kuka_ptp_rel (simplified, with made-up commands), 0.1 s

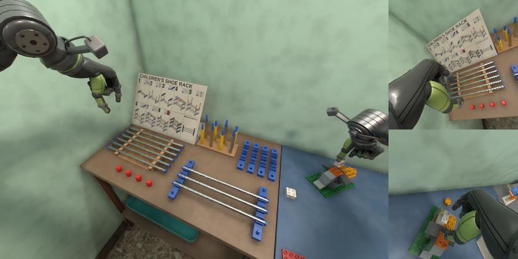R joints 99 54 -114 74 -119 73 -90, 581 -484 136, 0 -1 -100, 47 -88 1, 31, tips 15 15 124, 15 78 125, 6 43 74, -10 41 65, -22 39 59. L joints 138 69 -110 113 89 -79 43, 455 310 364, 0 0 -100, -100 1 0, 25, tips 15 -19 125, 15 -75 125, 6 -44 74, -10 -40 67, -21 -39 59. Torso joints 400. Base. Camera 107 14 598, 75 13 -65, 17 -99 0

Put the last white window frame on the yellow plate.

R: PTP_REL {A1 1.01, A2 2.98, A3 -0.10, A4 6.29, A5 -1.31, A6 0.83, A7 0.79}
R: GRIP(31.0)
L: GRIP(25.4)
